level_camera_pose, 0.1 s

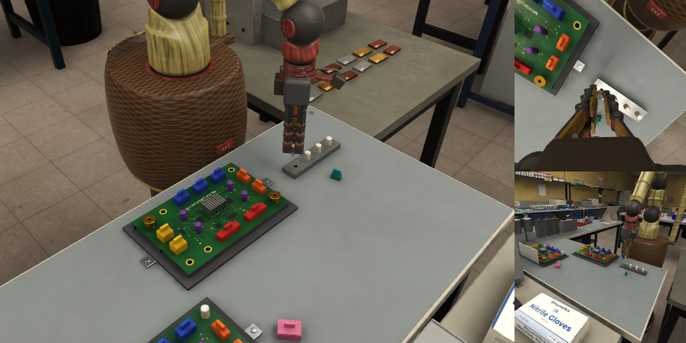R 89 647 863, 0 100 0, 13 0 99, 11. Base. Camera 1610, 1 65 76, 100 -1 0
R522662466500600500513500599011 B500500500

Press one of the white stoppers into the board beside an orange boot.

R511656464500600500533500594000
